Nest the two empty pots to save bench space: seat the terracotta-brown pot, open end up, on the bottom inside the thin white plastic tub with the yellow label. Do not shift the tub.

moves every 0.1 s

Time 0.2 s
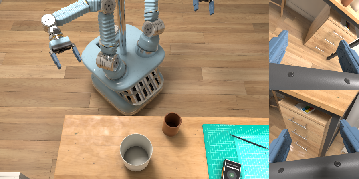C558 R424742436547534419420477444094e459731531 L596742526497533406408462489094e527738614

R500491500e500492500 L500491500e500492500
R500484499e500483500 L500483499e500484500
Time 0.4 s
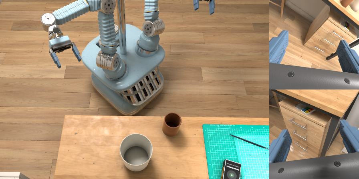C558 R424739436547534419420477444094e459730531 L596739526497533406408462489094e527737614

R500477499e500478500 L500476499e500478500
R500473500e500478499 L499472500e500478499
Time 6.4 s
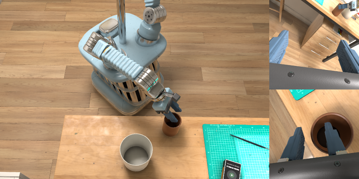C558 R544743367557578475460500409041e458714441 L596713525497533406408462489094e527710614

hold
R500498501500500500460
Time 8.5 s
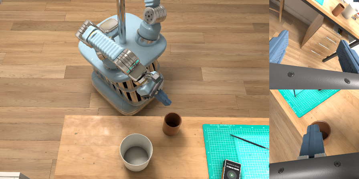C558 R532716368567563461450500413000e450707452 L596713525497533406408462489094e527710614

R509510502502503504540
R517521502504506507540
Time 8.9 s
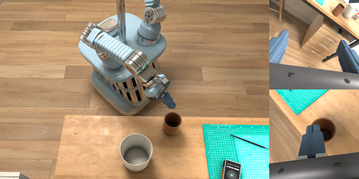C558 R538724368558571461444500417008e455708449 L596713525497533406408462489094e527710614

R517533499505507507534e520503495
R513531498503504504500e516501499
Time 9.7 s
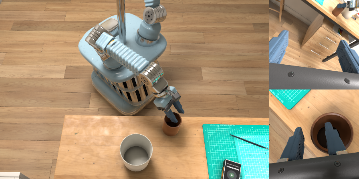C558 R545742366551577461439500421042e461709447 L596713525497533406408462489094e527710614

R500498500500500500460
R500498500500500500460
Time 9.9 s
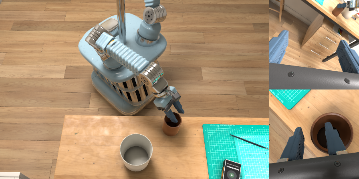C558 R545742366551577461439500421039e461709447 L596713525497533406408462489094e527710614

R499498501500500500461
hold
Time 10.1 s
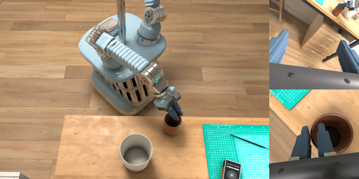C558 R545742366551577461439500421011e461709447 L596713525497533406408462489094e527710614

hold
hold
hold
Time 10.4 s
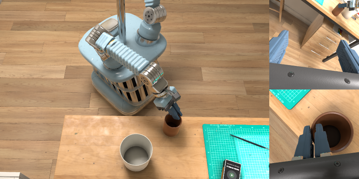C558 R545742366551577461439501421010e461709447 L596713525497533406408462489094e527710614

hold
R497489501499500499500
R494479502497500498500
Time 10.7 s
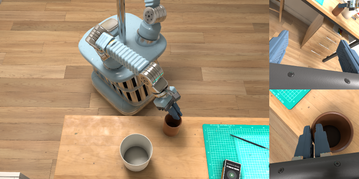C558 R545741366551576461439501421010e461709447 L596713525497533406408462489094e527710614

R489464505495500495500
R485454507494500493500
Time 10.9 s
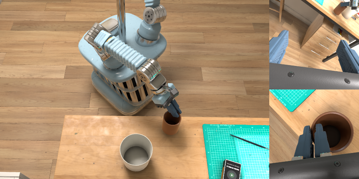C558 R543735367554574458439500421010e459707450 L596713525497533406408462489094e527710614

R481447506493502491500
R478447503492504491500
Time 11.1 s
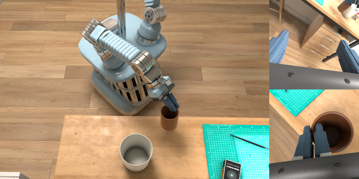C558 R539724368558568455438500422010e455705454 L596713525497533406408462489094e527710614

R474452494492506492500
R470457485493508493500
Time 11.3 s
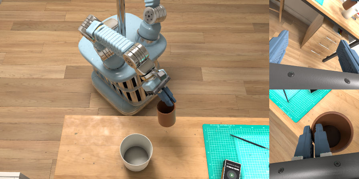C558 R534714368559562448435500424010e452704457 L596713525497533406408462489094e527710614

R466468473496510496500
R464478464498511498500
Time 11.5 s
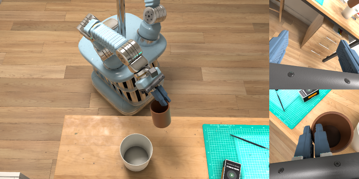C558 R527707363558558443430500429010e452704457 L596713525497533406408462489094e527710614

R465490458499510499500
R465497457499510500500
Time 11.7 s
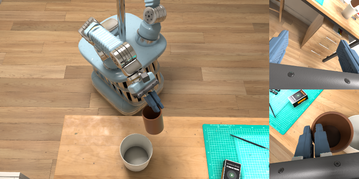C558 R520705354554558439425500434010e453706453 L596713525497533406408462489094e527710614

R465500458499508500500
R467500461499506500500
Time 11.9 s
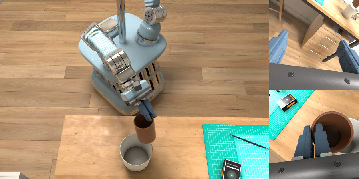C558 R513706345550558435421500439010e455709448 L596713525497533406408462489094e527710614

R473499468499504500500
R481498479
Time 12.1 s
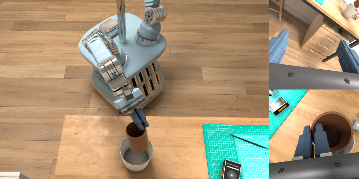C558 R507706338548558434419500441010e458713442 L596713525497533406408462489094e527710614

R490498490
R497498497
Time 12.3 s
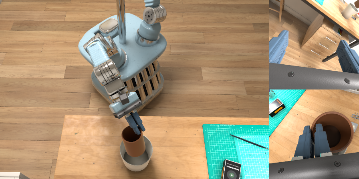C558 R504706335548558434419500442010e459715439 L596713525497533406408462489094e527710614

hold
R500497501499500500500
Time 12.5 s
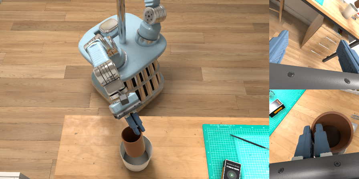C558 R504706335547558433419500442010e459715439 L596713525497533406408462489094e527710614

hold
hold
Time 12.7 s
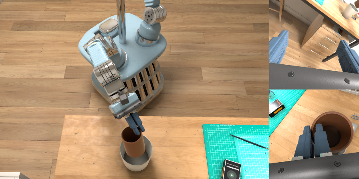C558 R504706335548557433419500442010e459715439 L596713525497533406408462489094e527710614

R500505501501500501500
R501514499503500502500
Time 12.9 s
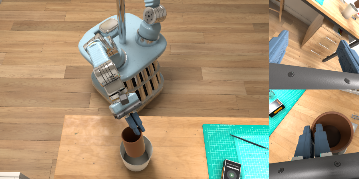C558 R504707335547558434419500442010e459715439 L596713525497533406408462489094e527710614

R502526497505500503500
R503535496506500504500
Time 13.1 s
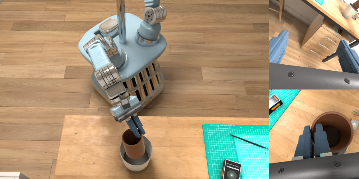C558 R505713334546561436419500442010e459716439 L596713525497533406408462489094e527710614

R503540496507500505500
R502540495508500505500
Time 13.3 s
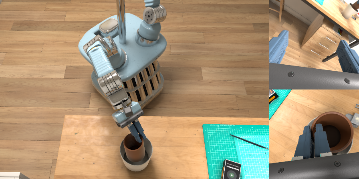C558 R506721333544566439419500442010e459716438 L596713525497533406408462489094e527710614

R502537495507500504500
R502532495506500504500
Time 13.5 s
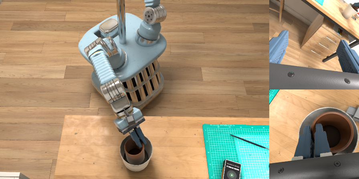C558 R506730331542571443419501442010e459718436 L596713525497533406408462489094e527710614

R501525496505500503500e503512489
R501518497503500503500
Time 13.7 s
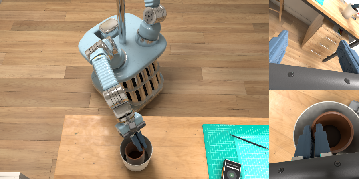C558 R506736330540574446419502442010e460721433 L596713525497533406408462489094e527710614

R500513498502500502500
R500508499502500501500
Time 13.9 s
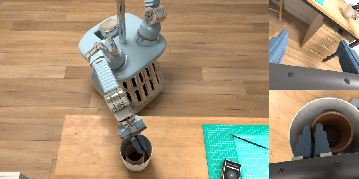C558 R507739330539575447419501442010e461722432 L596713525497533406408462489094e527710614

hold
R500499500
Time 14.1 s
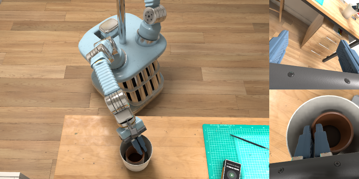C558 R506741329539576449419502442010e461723431 L596713525497533406408462489094e527710614

hold
hold
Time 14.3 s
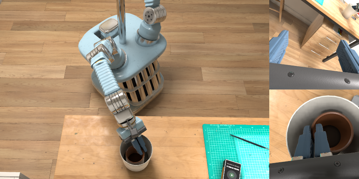C558 R507741329539576448419502442010e461723431 L596713525497533406408462489094e527710614

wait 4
R501497501
hold
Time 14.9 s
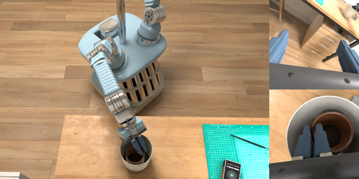C558 R507741329539576448419502442010e461723431 L596713525497533406408462489094e527710614

hold
hold
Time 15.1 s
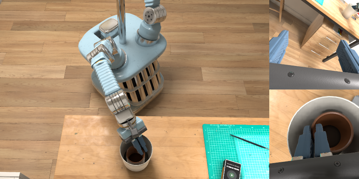C558 R507741329539576448419502442010e462723431 L596713525497533406408462489094e527710614

R499498501500500500510
R499498501500500500506
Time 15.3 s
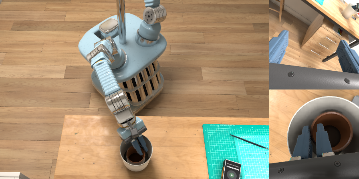C558 R507741329539576448419502442020e462723431 L596713525497533406408462489094e527710614

hold
hold
R500498501
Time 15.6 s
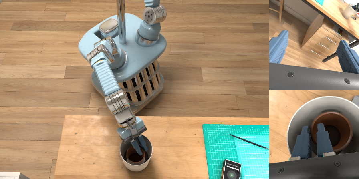C558 R507741329539576448419502442016e462723431 L596713525497533406408462489094e527710614

R498491503499500500500
R496482506497500499500
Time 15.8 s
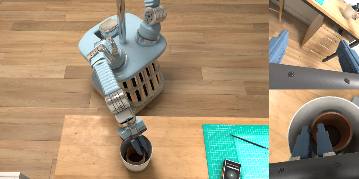C558 R507740329539576448419502442016e461723431 L596713525497533406408462489094e527710614

R492468511496500497500
R489458515495500496500
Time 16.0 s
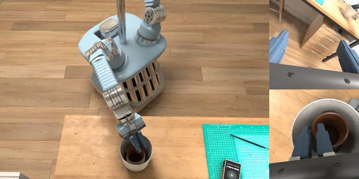C558 R505734331540574446419502442016e460720434 L596713525497533406408462489094e527710614

R485454520495500496500
R482456524496500497540
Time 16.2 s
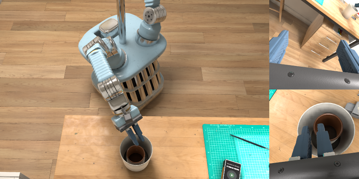C558 R503725335542571443419502442016e457716438 L596713525497533406408462489094e527710614

R479461528497500498540
R478470530499500499540
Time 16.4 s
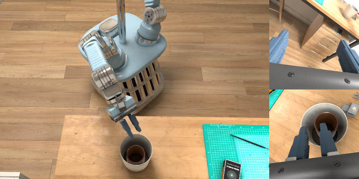C558 R498717341543569442419502442031e453712444 L596713525497533406408462489094e527710614

R480480526500500499540
R485488519500500499540
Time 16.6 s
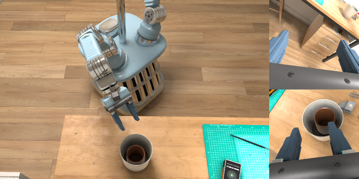C558 R494712346544568441419502442056e449708450 L596713525497533406408462489094e527710614

R493494510500499500538
R497497504
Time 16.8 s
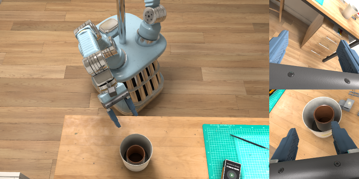C558 R492711349544568441419502442071e448707452 L596713525497533406408462489094e527710614

hold
hold
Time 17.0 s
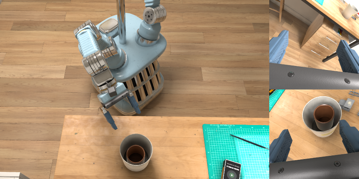C558 R492711349544568442419502441094e448707452 L596713525497533406408462489094e527710614

hold
hold
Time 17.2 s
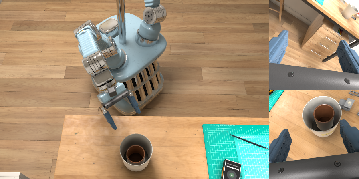C558 R492712349544568442419502441094e448707452 L596713525497533406408462489094e527710614

hold
hold
